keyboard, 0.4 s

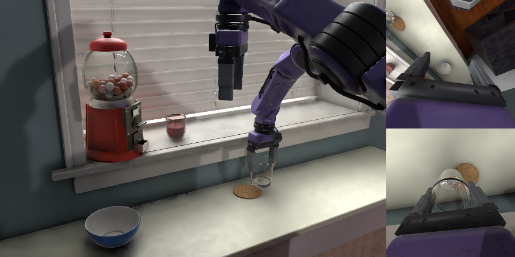R 236 526 1163, 0 100 0, -88 0 -47, 80. L 80 171 769, 0 100 0, -29 0 -96, 94. Camera 1273, 0 32 95, 100 0 0

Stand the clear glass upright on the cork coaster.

R> a32 f5 s8 x7
